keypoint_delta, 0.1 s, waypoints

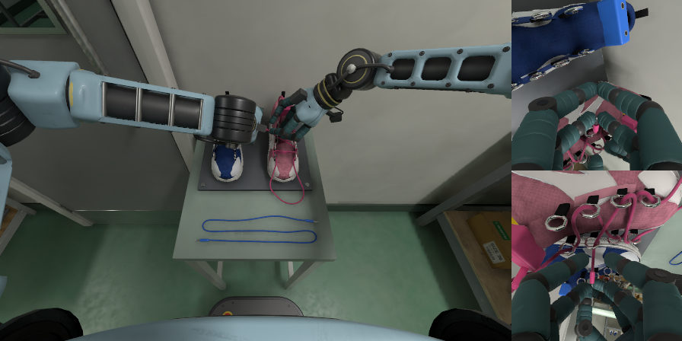R 61 396 403, -59 79 16, -1 19 -98, 14, tips 19 -15 131, 19 15 131, -19 15 131, -19 -15 131. L -16 397 414, 9 71 70, 26 -69 67, 0, tips 19 7 130, 19 -7 130, -19 -8 131, -19 8 131. Base. Head 0 55. Camera 1371, 0 83 56, 100 0 0

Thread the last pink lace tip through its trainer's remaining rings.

R494492514512516485512508475t500499500i500501500m500499500r500500500 L515488487472488513468488515t500498499i500503498m500505498r500496498 B500500500 E500499
